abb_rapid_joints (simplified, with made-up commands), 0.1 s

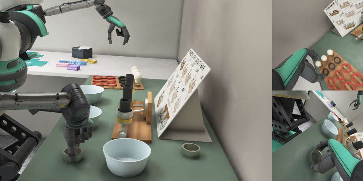R joints 106 81 -106 127 115 -58 -64, 364 -189 22, 1 0 -100, -15 99 0, 51, tips 15 10 125, 24 77 126, 6 76 126, -10 40 66, -22 39 60. L joints 75 109 -49 87 112 -69 -22, 422 606 227, 0 0 -100, -100 6 0, 55, tips 15 -11 124, 23 -82 125, 7 -81 125, -10 -40 66, -21 -39 59. Torso joints 158. Base. Camera 534 -945 457, 0 95 -30, 100 2 6
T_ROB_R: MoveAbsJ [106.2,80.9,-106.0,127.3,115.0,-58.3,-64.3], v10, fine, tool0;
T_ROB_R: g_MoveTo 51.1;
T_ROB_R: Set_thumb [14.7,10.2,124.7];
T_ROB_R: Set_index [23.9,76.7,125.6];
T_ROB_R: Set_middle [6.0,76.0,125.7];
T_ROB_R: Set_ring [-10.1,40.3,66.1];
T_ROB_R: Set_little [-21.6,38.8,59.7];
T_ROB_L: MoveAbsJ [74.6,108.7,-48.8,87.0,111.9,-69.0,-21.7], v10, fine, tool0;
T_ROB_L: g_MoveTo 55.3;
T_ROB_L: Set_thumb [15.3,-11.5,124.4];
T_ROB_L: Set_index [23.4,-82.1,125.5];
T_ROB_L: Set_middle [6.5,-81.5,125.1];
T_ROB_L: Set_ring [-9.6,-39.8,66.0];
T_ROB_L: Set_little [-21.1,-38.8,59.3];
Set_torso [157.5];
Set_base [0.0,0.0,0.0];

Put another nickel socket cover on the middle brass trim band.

T_ROB_R: g_MoveTo 35.8;
T_ROB_R: Set_thumb [15.2,18.6,123.7];
T_ROB_R: Set_index [23.4,73.7,124.6];
T_ROB_R: Set_middle [6.0,72.7,124.2];
T_ROB_R: Set_ring [-10.1,40.3,65.4];
T_ROB_R: Set_little [-21.0,39.3,58.7];
T_ROB_L: g_MoveTo 55.6;
T_ROB_L: Set_thumb [15.2,-11.0,124.4];
T_ROB_L: Set_index [23.4,-82.0,125.5];
T_ROB_L: Set_middle [6.5,-81.6,125.1];
T_ROB_L: Set_ring [-9.8,-40.3,65.5];
T_ROB_L: Set_little [-21.2,-38.9,58.7];
Set_base [-0.1,-0.2,0.0];
